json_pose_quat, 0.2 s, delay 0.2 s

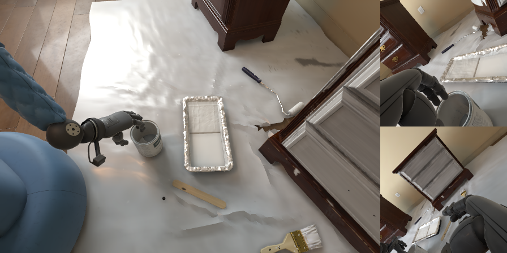R 432 -79 370, -55 81 -20, 84 53 -13, 96, tips 17 -13 122, 29 106 123, 6 107 125, -18 107 121. L 239 466 197, 1 15 -99, -11 -98 -15, 49, tips 17 -14 123, 27 -79 124, 6 -80 125, -16 -80 121. Camera 552 329 761, -26 43 -87, 83 56 3
{"right": {"position": [0.432, -0.079, 0.370], "rotation": [0.577, -0.410, -0.657, -0.260], "gripper": 0.096, "thumb": [0.017, -0.013, 0.122], "index": [0.029, 0.106, 0.123], "middle": [0.006, 0.107, 0.125], "ring": [-0.018, 0.107, 0.121]}, "left": {"position": [0.239, 0.466, 0.197], "rotation": [0.077, -0.996, 0.055, 0.000], "gripper": 0.049, "thumb": [0.017, -0.014, 0.123], "index": [0.027, -0.079, 0.124], "middle": [0.006, -0.080, 0.125], "ring": [-0.016, -0.080, 0.121]}}

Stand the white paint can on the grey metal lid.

{"right": {"rotation": [0.577, -0.410, -0.657, -0.259]}, "left": {"position": [0.238, 0.453, 0.248], "rotation": [0.078, -0.995, 0.056, -0.001], "gripper": 0.071, "thumb": [0.017, -0.003, 0.123], "index": [0.028, -0.090, 0.124], "middle": [0.006, -0.091, 0.125], "ring": [-0.017, -0.091, 0.121]}}
